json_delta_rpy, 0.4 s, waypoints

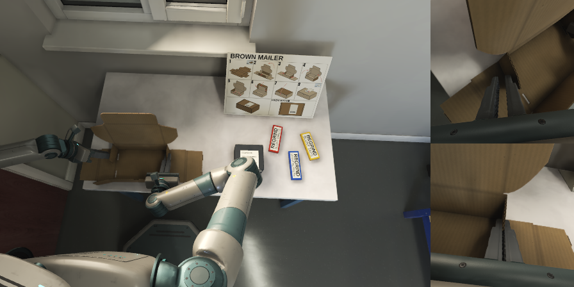R 507 -46 828, 86 3 -52, 3 -100 0, 2. L 500 217 842, 17 -43 -89, -42 -85 32, 13. Base. Camera 177 -262 1969, 33 1 -94, 4 -100 0

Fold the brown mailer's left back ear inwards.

{"right": {"position": {"x": 1.3, "y": -0.7, "z": -0.8}, "rotation": {"roll": -0.2, "pitch": 0.1, "yaw": -0.9}, "grip": 0.00}, "left": {"position": {"x": 8.4, "y": -62.3, "z": 0.6}, "rotation": {"roll": 4.9, "pitch": 5.7, "yaw": 17.7}}, "base": {"forward": 0.0, "left": 0.1, "turn_left": 0.0}}
